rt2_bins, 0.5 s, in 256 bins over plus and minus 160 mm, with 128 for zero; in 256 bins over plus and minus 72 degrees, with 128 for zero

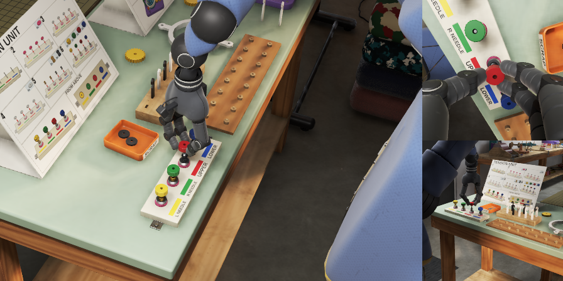R 564 110 946, 0 0 -100, 97 -24 0, 15, tips 0 -19 176, 15 19 178, -15 17 178. Base. Camera -86 1071 2071, 37 -62 -69, -82 -56 6

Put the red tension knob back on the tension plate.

0 128 128 120 128 128 128 254 128 128 128 128 128 128 128 128 128 128 128 128
